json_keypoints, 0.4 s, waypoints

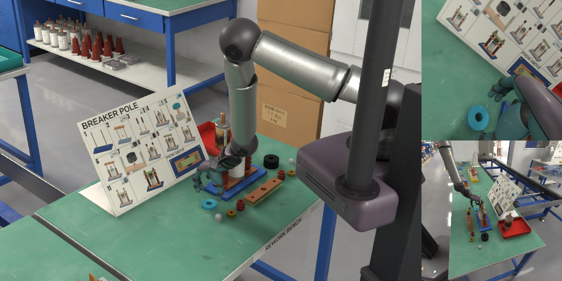R 469 239 851, 0 0 -100, 91 42 0, 61, tips 15 9 124, 23 85 125, 6 85 125, -10 40 66, -22 39 60. Camera -733 795 1756, 80 -37 -48, -42 -91 1
{"arm": {"points": [469.0, 239.5, 971.4, 432.5, 222.4, 851.4, 505.9, 256.4, 851.5], "thumb": [15.1, 8.9, 124.3], "index": [23.4, 84.7, 125.3], "middle": [6.0, 84.8, 125.1], "ring": [-9.8, 40.1, 66.1], "little": [-21.6, 39.1, 59.7]}}

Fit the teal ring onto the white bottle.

{"arm": {"points": [469.3, 239.9, 936.7, 436.9, 224.8, 816.7, 501.9, 254.9, 816.7], "thumb": [15.1, 13.9, 124.3], "index": [23.5, 79.7, 125.3], "middle": [6.0, 79.8, 125.1], "ring": [-9.9, 40.1, 65.9], "little": [-21.0, 39.1, 59.2]}}
